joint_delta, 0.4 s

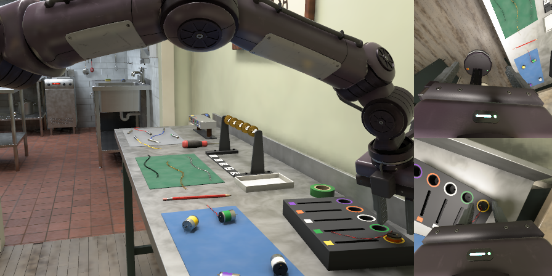R joints -11 103 -24 55 -46 29 101, 355 -795 70, 27 -16 -95, -51 -86 0, 42. L joints 156 -15 -146 67 -21 85 -165, 509 -54 396, 0 0 -100, 0 -100 0, 110. Torso joints 721. Camera -383 -708 353, 92 33 -20, 34 -94 0

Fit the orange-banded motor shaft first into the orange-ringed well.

R467483524496515490503500 L500500500501500500500500
